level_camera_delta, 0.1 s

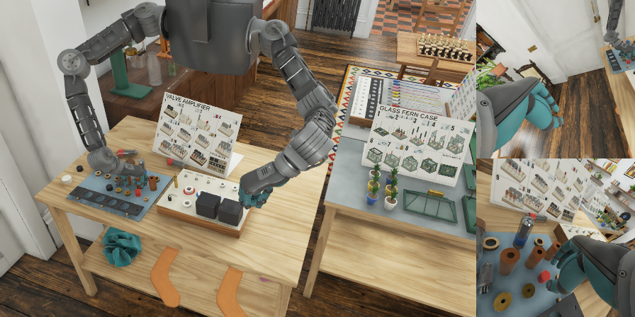R -399 1046 1082, 0 100 1, 91 0 42, 33, tips 15 23 124, 24 70 125, 6 70 125, -10 40 67. L 55 647 611, -5 100 0, 98 5 18, 4, tips 15 -33 124, 16 -61 125, 7 -43 74, -10 -40 66. Base. Camera 1936, 2 63 77, 100 -3 0

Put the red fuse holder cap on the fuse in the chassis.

R499502500500501500501t500499500i500500500m500500500r500500500 L500500500500500500501t500500500i499501500m500500500r500500500 B500500500
